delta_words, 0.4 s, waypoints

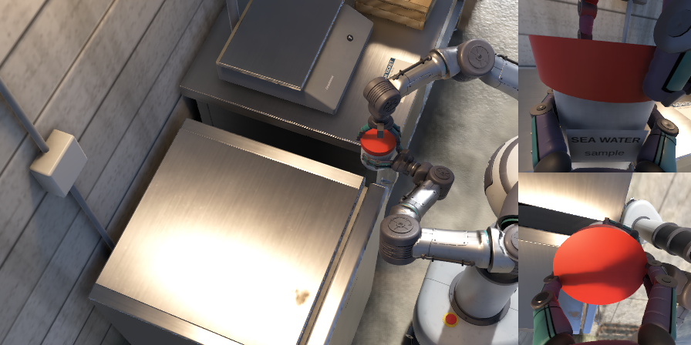R 162 1474 858, 4 100 -3, 99 -4 -11, 78, tips 0 -49 95, 8 41 98, -8 41 98. L 155 1521 864, -79 0 61, 61 0 79, 66, tips 0 39 96, 8 -39 97, -8 -39 97. Camera 1646, -7 88 47, 100 8 0

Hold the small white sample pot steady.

R left 3 near 2 cw 42 close 15t500543500i500469498m500465497 L right 0 tipaway 0 close 15t500460491i500536495m500536495
